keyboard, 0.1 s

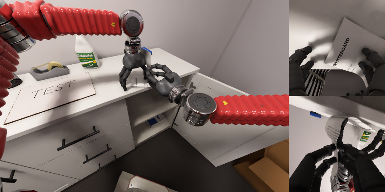R 34 214 373, -48 0 88, -83 31 -46, 0, tips 17 -6 148, 18 6 147, -18 7 148, -18 -7 148. L -42 285 391, 0 100 0, 88 0 48, 110, tips 18 63 147, 18 -63 147, -18 -63 146, -18 62 147. Head 16 44. Camera 1119, 0 70 72, 100 0 0

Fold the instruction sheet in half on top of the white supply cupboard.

L> index 0 1 -1
